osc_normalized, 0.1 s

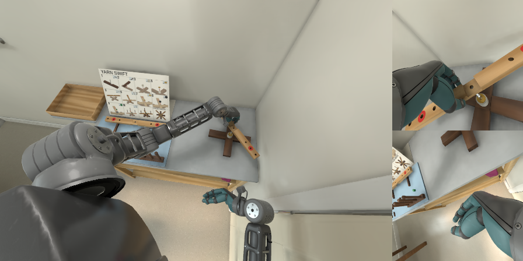R 252 79 172, -87 36 -33, 46 37 -80, 10, tips 15 34 125, 21 59 125, 4 59 125, -12 60 122. L 583 351 126, 0 -4 -100, -100 2 0, 28, tips 15 -26 124, 23 -69 125, 5 -69 125, -10 -43 56. Base. Head 61 62. Camera 192 56 878, 23 41 -88, 87 -49 0

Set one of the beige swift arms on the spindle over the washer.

[0.000, 0.000, 0.000, 0.000, 0.000, 0.000, 0.79, 0.000, 0.000, 0.000, 0.000, 0.000, 0.000, 0.000, 0.000, 0.000, 0.000, 0.000, 0.000, -0.003, 0.003, -0.016, 0.000, 0.000, 0.000, 0.73, 0.000, 0.000, 0.000, 0.000, 0.000, 0.000, 0.000, 0.000, 0.000, 0.000, 0.000, 0.000, 0.000, 0.000, 0.000, 0.000, 0.000]
